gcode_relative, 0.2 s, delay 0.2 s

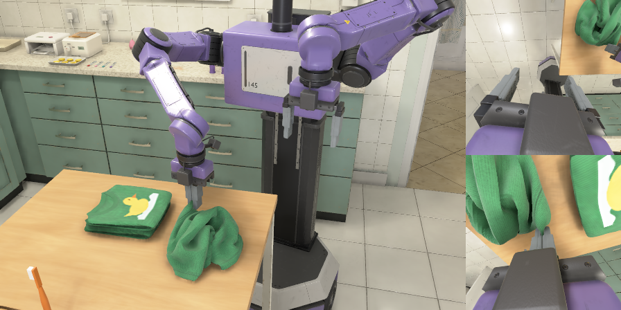R 560 -28 859, 0 0 -100, 1 -100 0, 5. L 495 242 1076, 0 0 -100, 0 -100 0, 94. Base. Camera 1318 470 1504, -78 -40 -49, -45 90 -2

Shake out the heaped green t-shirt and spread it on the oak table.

T1 G91 G1 X1.0 Y10.6 Z30.9 A0.0 B-1.0 C4.2 S7.0
